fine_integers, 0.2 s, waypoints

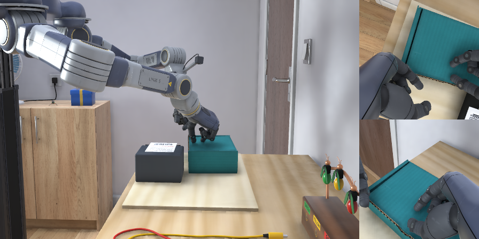R 519 -12 86, -19 47 -86, 93 37 0, 5, tips 16 32 124, 16 61 125, 6 44 74, -10 40 66, -22 39 59. L 463 52 123, -22 -75 -63, -57 -42 70, 11, tips 15 -29 124, 15 -65 125, 7 -44 74, -9 -40 66, -21 -39 59. Base. Camera 524 -1268 347, -5 99 -16, 100 5 0
51899,-1177,8594,-14951,-22174,-4047,518,1566,3208,12434,1574,6063,12511,647,4388,7439,-973,4014,6581,-2157,3919,5946,46313,5157,12262,21015,-8034,903,1090,1472,-2866,12442,1516,-6517,12513,654,-4396,7392,-944,-4012,6568,-2128,-3907,5926,0,0,0

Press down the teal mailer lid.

51871,-1177,8353,-15126,-22072,-4123,526,1563,3200,12455,1552,6136,12529,643,4385,7433,-975,4023,6580,-2122,3851,5949,45556,4118,12037,20592,-6344,460,1088,1483,-2853,12445,1445,-6511,12511,644,-4394,7382,-945,-4013,6572,-2086,-3911,5907,31,29,-7
